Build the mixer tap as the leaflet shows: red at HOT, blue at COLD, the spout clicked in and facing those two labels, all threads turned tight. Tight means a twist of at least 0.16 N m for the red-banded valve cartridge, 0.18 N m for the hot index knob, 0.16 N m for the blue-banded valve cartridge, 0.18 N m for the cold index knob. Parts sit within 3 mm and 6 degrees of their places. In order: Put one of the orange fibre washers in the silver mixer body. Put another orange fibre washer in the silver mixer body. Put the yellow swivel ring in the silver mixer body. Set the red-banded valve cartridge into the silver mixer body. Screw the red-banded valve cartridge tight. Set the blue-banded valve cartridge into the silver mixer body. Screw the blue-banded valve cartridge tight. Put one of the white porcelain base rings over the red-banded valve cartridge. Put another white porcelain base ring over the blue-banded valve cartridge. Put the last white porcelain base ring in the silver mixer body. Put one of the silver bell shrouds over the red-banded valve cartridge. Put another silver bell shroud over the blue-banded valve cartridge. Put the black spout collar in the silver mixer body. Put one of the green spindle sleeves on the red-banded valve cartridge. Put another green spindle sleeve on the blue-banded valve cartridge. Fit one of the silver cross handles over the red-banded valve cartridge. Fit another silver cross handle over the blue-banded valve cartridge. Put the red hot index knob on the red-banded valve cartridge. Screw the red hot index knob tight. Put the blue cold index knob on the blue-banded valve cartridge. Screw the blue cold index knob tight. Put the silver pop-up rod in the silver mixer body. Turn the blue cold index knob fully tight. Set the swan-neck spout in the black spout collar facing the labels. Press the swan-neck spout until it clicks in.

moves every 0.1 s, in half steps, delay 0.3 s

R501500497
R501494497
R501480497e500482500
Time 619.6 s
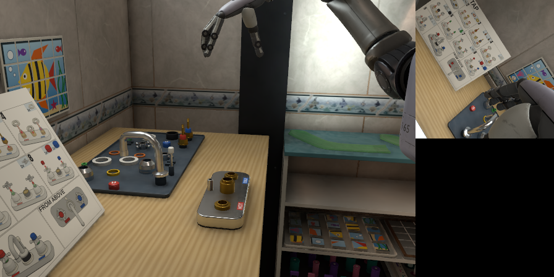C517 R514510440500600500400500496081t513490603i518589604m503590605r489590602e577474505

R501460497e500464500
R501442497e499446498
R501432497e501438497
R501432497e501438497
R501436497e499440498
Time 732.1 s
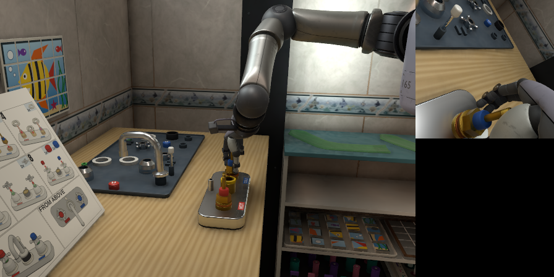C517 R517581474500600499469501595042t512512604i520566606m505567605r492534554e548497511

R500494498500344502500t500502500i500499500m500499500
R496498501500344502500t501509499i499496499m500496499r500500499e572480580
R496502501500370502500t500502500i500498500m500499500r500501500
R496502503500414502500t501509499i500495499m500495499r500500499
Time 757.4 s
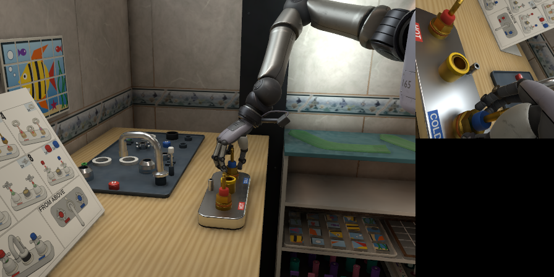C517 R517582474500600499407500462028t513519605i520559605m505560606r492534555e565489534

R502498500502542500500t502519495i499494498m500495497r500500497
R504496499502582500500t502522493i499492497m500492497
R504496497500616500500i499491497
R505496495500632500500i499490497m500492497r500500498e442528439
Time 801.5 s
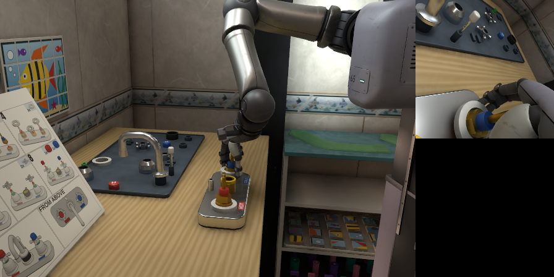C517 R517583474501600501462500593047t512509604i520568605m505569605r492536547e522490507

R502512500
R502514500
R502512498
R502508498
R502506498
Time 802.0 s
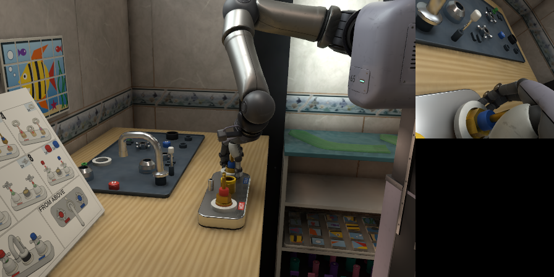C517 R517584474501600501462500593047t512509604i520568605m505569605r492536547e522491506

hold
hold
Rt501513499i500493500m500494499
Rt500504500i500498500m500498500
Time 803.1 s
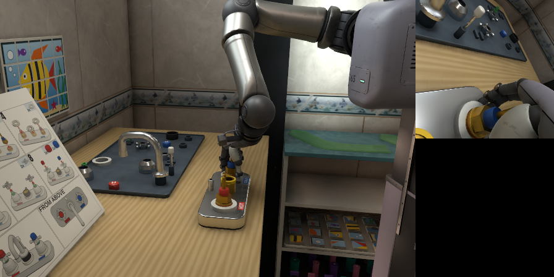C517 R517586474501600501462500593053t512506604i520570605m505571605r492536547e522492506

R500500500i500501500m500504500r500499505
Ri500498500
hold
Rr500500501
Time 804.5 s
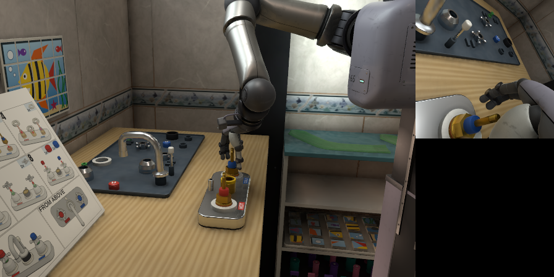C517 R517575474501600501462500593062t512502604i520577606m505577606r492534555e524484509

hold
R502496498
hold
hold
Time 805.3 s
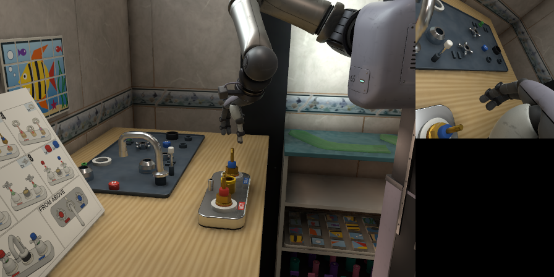C517 R517561474501600501462500593062t512502604i520577606m505576605r492534555e527477514

B555489440
B558488435
B556489438
B547491447
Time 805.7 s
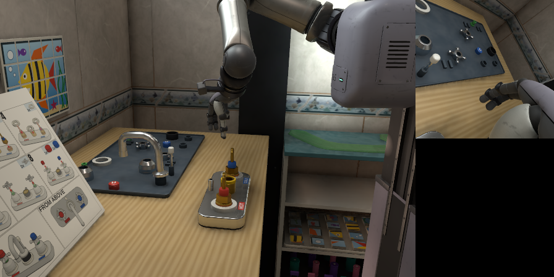C517 R505561485501600501472499596062t512502604i520576606m505576605r492534555e521477521

B534494462
B517497480
hold
hold
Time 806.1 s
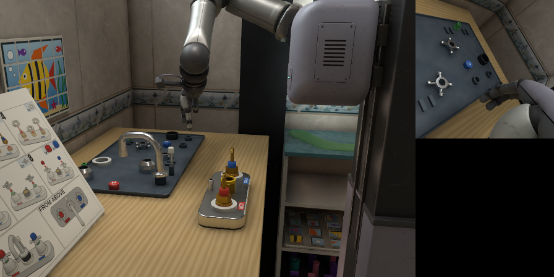C517 R487562505502600500488500599062t512502604i520576606m505576605r492534555e509477539

hold
hold
hold
hold
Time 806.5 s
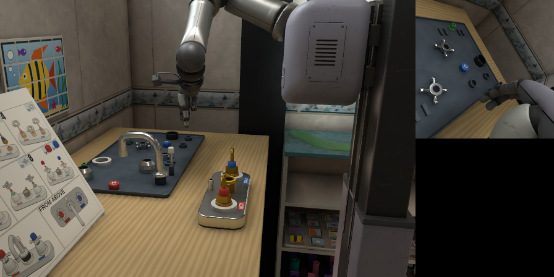C517 R487561507501600500490500600062t512502604i520576606m505576605r492534555e508476542

hold
hold
R476496501
R447492502
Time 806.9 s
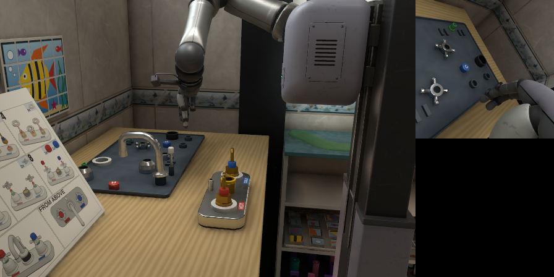C517 R486561508501600500490500600062t512502604i520576606m505576605r492534555e508477542

R411492505
R386492507500498500500
R372494509
R363496509
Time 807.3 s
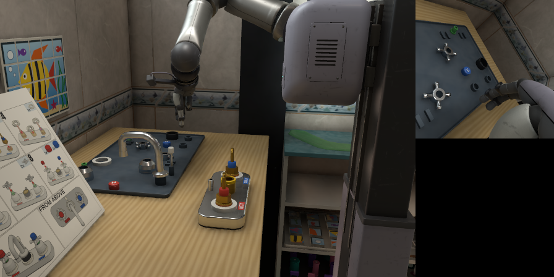C517 R482561508501600500490500600062t512502604i520576606m505576605r492534555e508477542

R363500509499498503500
R361504510
R363514509
R368526509499498503500
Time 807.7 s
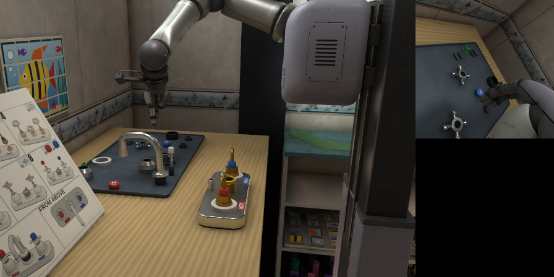C517 R462560509502600500490500599062t512502604i520576606m505576605r492534555e505479538

R378548507
R391568506499496503500
R420584505
R447588502
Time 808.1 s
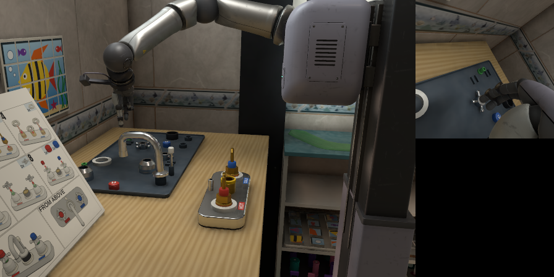C517 R440563511501600500489500599062t512502604i520576606m505576605r492534555e499487530

R475580499
R490564498
R499540498
hold
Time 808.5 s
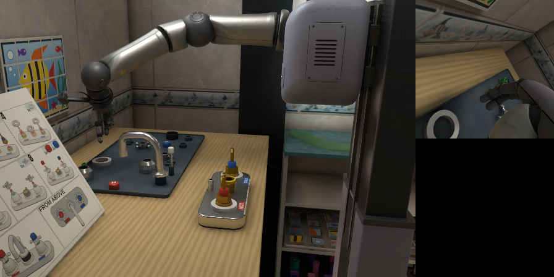C517 R428575512501600499488501599062t512502604i520576606m505576605r492534555e495502519

hold
R502500499501500502500
hold
hold
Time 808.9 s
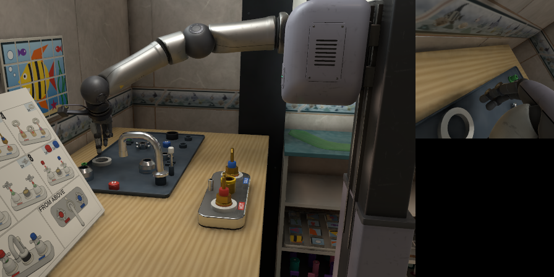C517 R427582512501600499488501599062t512502604i520576606m505576605r492534555e495509515

hold
hold
hold
R503498496
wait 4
R502514499
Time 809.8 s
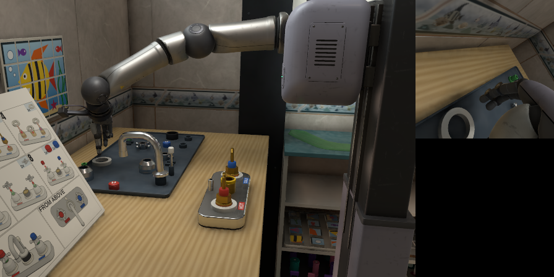C517 R427582512500600500488500599062t512502604i520576606m505576605r492534555e495509515

R503532501
R503542501
R502542499
R502532499
R502524499
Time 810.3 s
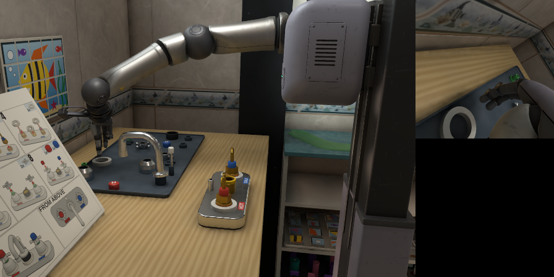C517 R427584512500600500488500599062t512502604i520576606m505576605r492534555e495510514

R502516499
R500510500t501504500i500497500m500496500
Rt501512500i500489500m500489500
R502502499i500489500
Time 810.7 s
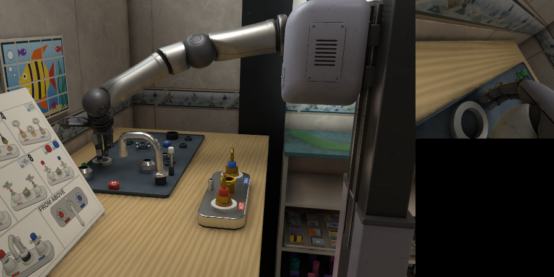C517 R427590512500600500488500599062t512502604i520576606m505576605r492534555e496516512

Rt500504500i500499500m500498500
Rt500510499i499499499m500498499r500500498
Rt501516498i499496499m500494498
Rt501516498i499494500m500493499r500500497
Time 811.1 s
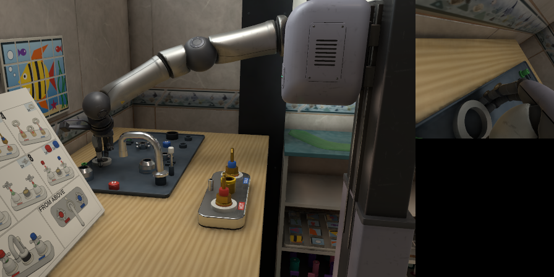C517 R427591512500600500488500599049t513508605i520569606m505569605r492534555e496517511

Rt501517498i500490500m500489499
Rt501517498r500500498
Rm500489498r500500498
Rt501518497i499491499r500500498
R501484497
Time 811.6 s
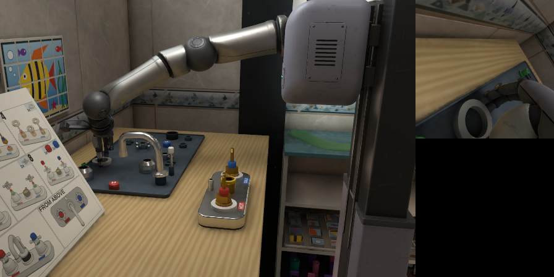C517 R427591512500600500488500599047t513510604i520570606m505569605r492534552e496517511

R501456497r500501498
R500418500
R502384499
R503362501m500491498r500501498
R504350498
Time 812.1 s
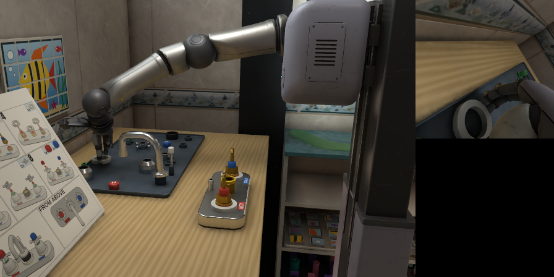C517 R427588512500600500488500599047t513510604i520569605m505569605r492534549e496516512

R504354498
R504372498
R504404498
R502442499
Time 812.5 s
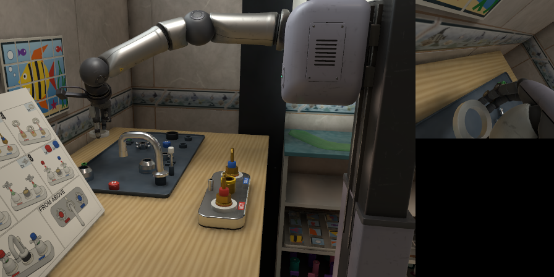C517 R427568512500600500487500599047t513510604i520569605m505569605r492536547e495501518

hold
hold
hold
hold
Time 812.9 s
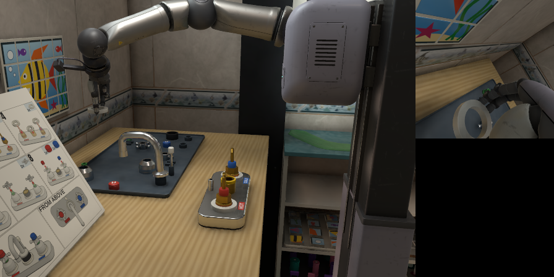C517 R427553512500600500487500599047t513510604i520569605m505569605r492536547e497491521

B499500500
B492503500
B479507499
B463512499
B451515498
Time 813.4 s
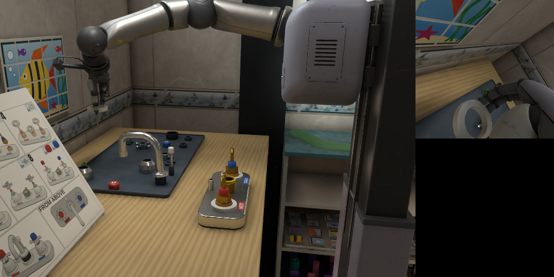C517 R427553512500600500488500599047t513510604i520569605m505569605r492536547e497490521

B444518498
B443518498
B447517498
B456514499
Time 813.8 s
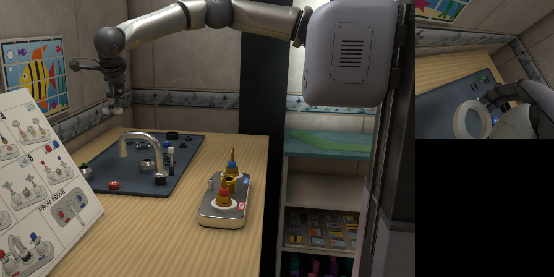C517 R442552505500600500488500599047t513510604i520569605m505569605r492536547e509490515

B470510499
B485505499
hold
hold
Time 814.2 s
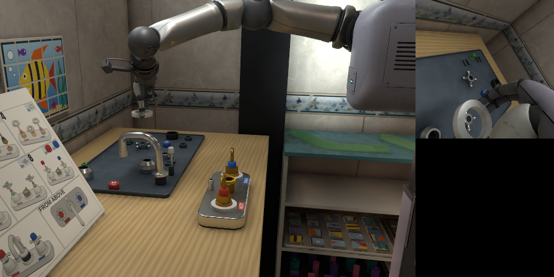C517 R462552495500600500488500599047t513510604i520569605m505569605r492536547e529491504

hold
hold
hold
hold
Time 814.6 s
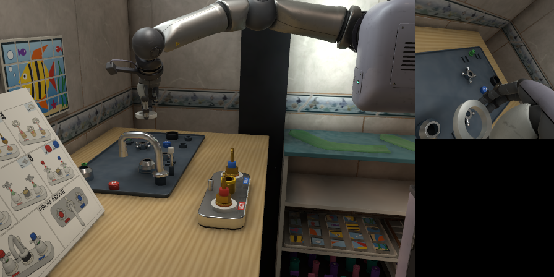C517 R462553495500600500489500599047t513510604i520569605m505569605r492536547e533490503

hold
hold
hold
hold
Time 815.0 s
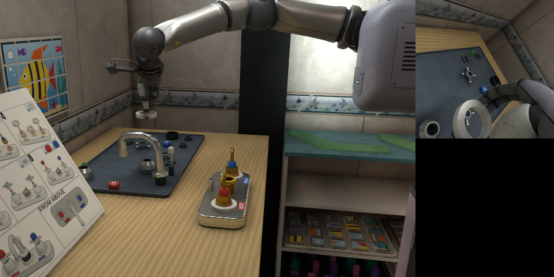C517 R463553495500600500489500599047t513510604i520569605m505569605r492536547e533490503

R523494483500496500500
R543492466500490500500
R572490444500484500500
R592490427500480500500
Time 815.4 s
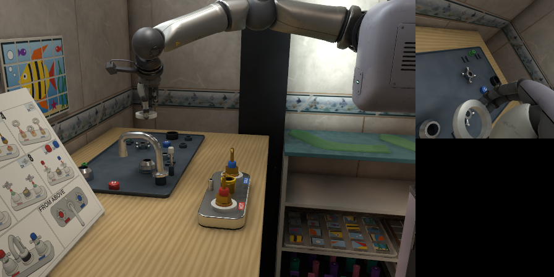C517 R463553495500600500489500599047t513510604i520569605m505569605r492536547e533490503

R606494417500476500500
R610496413500474500500
R612498412500474500500
R614500411500474500500
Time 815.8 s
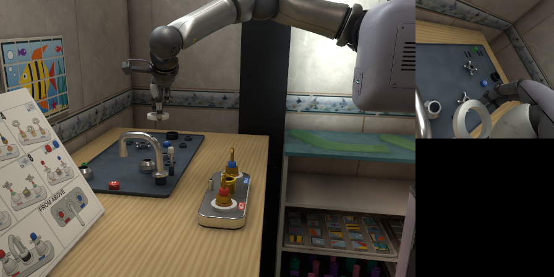C517 R473552487500600500480500598047t513510604i520569605m505569605r492536547e535484507

R614504411499476498500
R612508412499476498500
R608518414501476497500
R603530417502474499500
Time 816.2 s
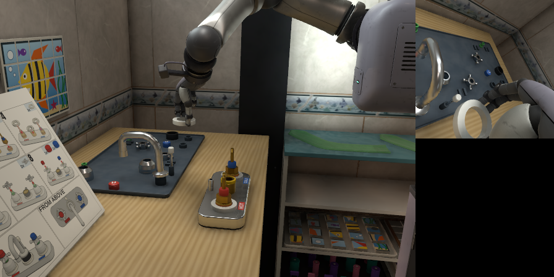C517 R490552473499600500466500594047t513510604i520569605m505569605r492536547e538477508

R587548429500476500500
R567560447500480500500
R541562467499486498500
R521554484
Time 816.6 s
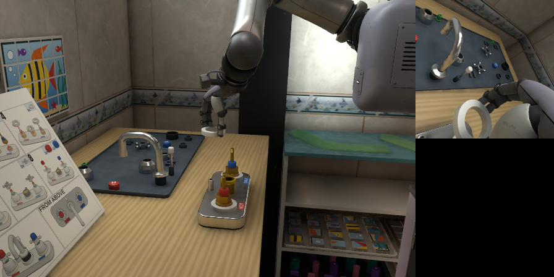C517 R507555459500600500454500589047t513510604i520569605m505569605r492536547e538475502

R508536494
R504520498500498500500
hold
hold
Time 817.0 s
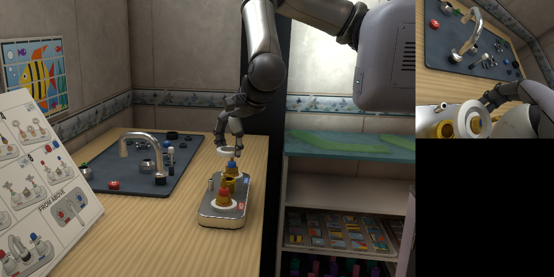C517 R514564454500600500447500585047t513510604i520569605m505569605r492536547e536479496

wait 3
R500498500
hold
hold
R500516500
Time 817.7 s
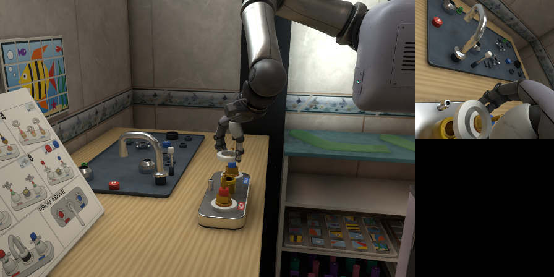C517 R514566454500600500447500585047t513510604i520569605m505569605r492536547e535480495

R501532502502500499500
R503548501
R502550499
R502544499
R502538499
R500528500
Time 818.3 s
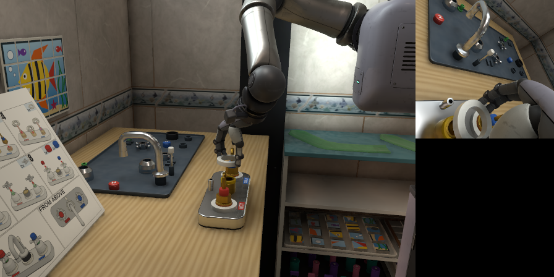C517 R514570454500600500447500585047t513510604i520569605m505569605r492536547e534482494

R500520500
R498512501
R498508501
R499504498
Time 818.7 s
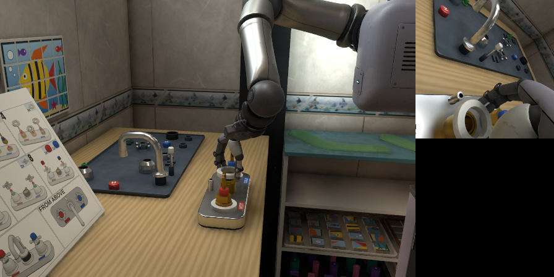C517 R514576454501600501447500585047t513510604i520569605m505569605r492536547e533487492

R500502496
R502500495
R505500497
R507500501
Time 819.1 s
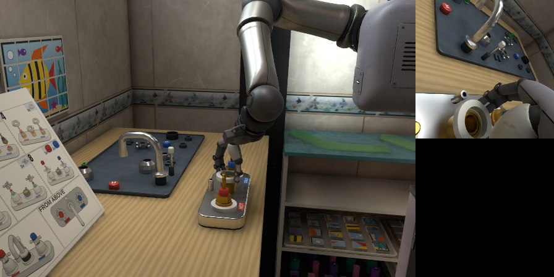C517 R514578454500600501447500585047t513510604i520569605m505569605r492536547e533488492

R506500503
R502500504
R497500504
R497502499
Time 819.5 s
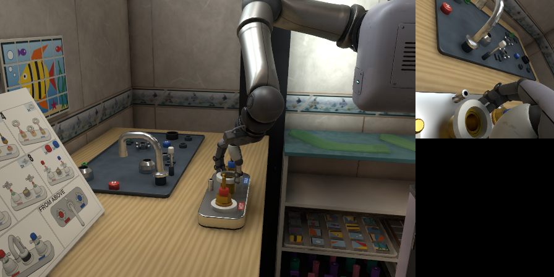C517 R514578454500600501447500585047t513510604i520569605m505569605r492536547e533488492

R499502498
R503502496
hold
hold
